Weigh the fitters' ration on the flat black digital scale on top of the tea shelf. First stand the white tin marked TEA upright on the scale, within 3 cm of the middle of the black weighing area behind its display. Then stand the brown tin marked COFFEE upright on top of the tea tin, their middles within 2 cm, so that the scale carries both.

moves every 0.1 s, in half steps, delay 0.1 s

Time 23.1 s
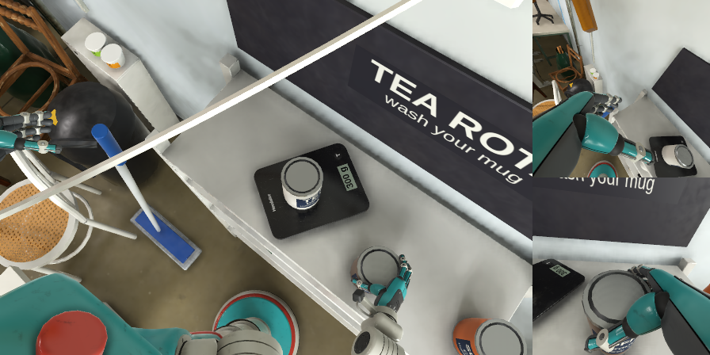C571 R535686270470569565591500542063t510486578i514581575m503578578r491578576l481575563e495666199 L425604304578555529554462425063t510508581i514431582m503430583r492430580l481431568e373585240

Rt500508503i500497502m499495502l500498501
Rt500509503i500497502m499494502l500498501
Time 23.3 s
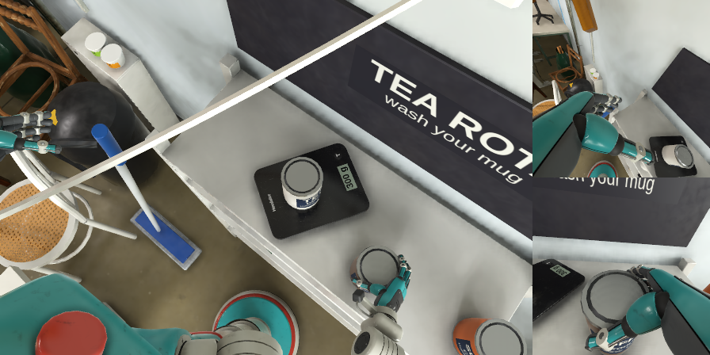C571 R535686270470569565591500542063t510488579i514580575m503578578r491577576l481573564e495666199 L425604304578555529554462425063t510508581i514431582m503430583r492430580l481431568e373585240

Rt500510503i500496502m499493502
Rt500511503i499494502m499492502r500498501l500499501
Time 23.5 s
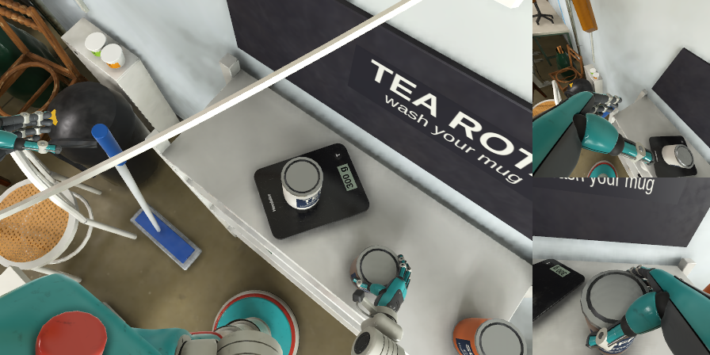C571 R535686270470569566591500542063t510489579i514579576m503577579r491577576l481572565e495666199 L425604304578555529554462425063t510508581i514431582m503430583r492430580l481431568e373585240

Rt500512503i499493503r500499500
Rt500513503m499492502r500499501
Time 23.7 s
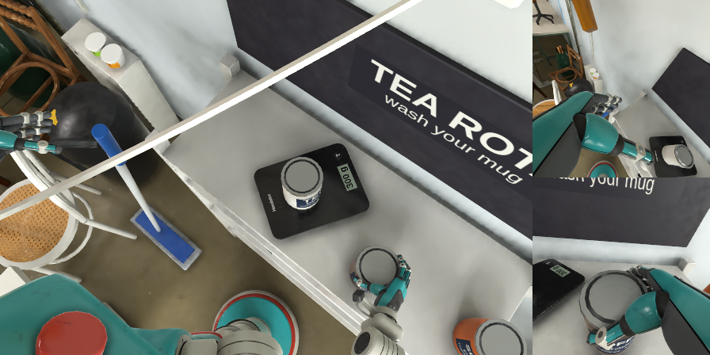C571 R535686270470569565591500542063t510491580i514578576m503577579r491576576l481572565e495666199 L425604304578555529554462425063t510508581i514431582m503430583r492430580l481431568e373585240

Rt500514503i500494503m500491502
Rt500516503i500492503m500490502
Rt499517503i499491503r500498501l500499501
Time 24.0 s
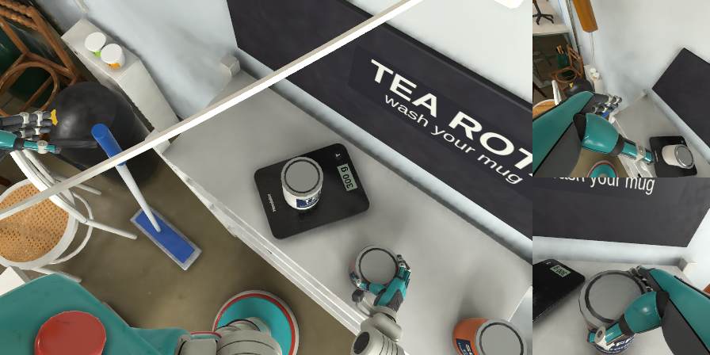C571 R535686270470569566591500542063t511491580i514577577m503576579r491576577l481571566e495666199 L425604304578555529554462425063t510508581i514431582m503430583r492430580l481431568e373585240

Rt499519502i499490503m499489502r500497501
Rt499521502
R501494499t500523503i499490504m499489502
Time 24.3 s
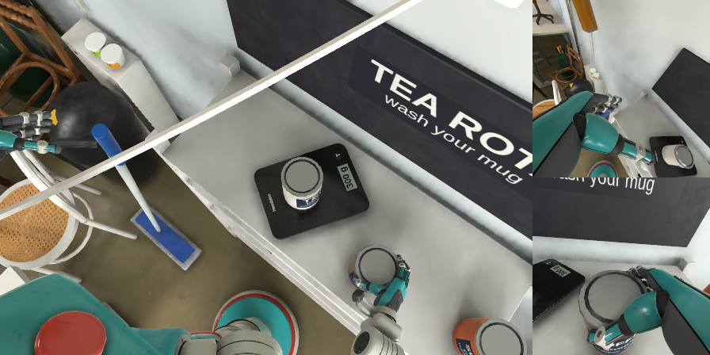C571 R535686270470569566591500542063t511491580i514576577m503576579r491575577l481571566e495666199 L425604304578555529554462425063t510508581i514431582m503430583r492430580l481431568e373585240

R503482500499498501500t500524503i499489504r501497501
R504464501500496500500t501525502i500488504m500488502
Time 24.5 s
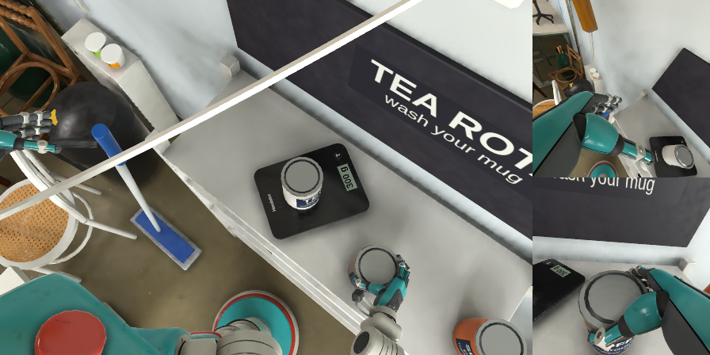C571 R535685270470569565591500542063t510491580i513577577m502576580r491575577l481570566e496665199 L425604304578555529554462425063t510508581i514431582m503430583r492430580l481431568e373585240

R503446503500494500500t501527502
R500430511500492500500t502528502i500487504r501496502
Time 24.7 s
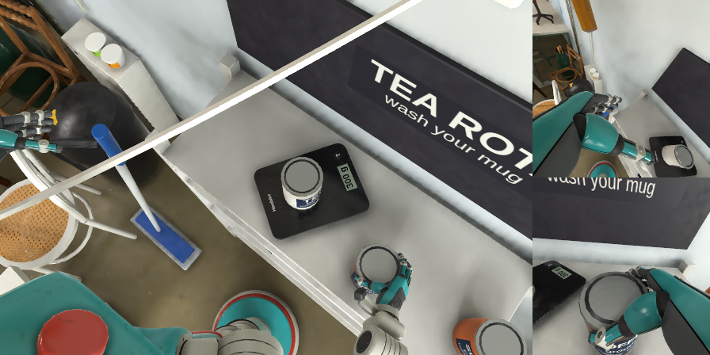C571 R536681271469570565590500544063t510492580i513577577m502576580r491575577l481570566e499664198 L425604305578555529554462425063t510508581i514431582m503430583r492430580l481431568e373585240

R497416523500490500500
R494412537500488500500
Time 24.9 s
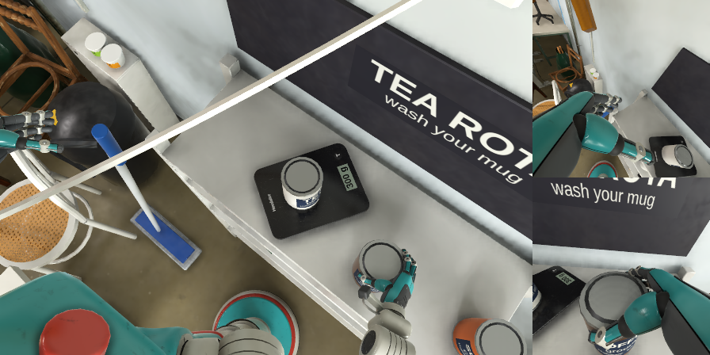C571 R536673273466570563588500547063t510492580i513577577m502576580r491575577l481570566e505662199 L425604304578555529554462425063t510508581i514431582m503430583r492430580l481431568e373585240

R490416550500486500500t501528501i500486504r501494502
R486424559500486500500
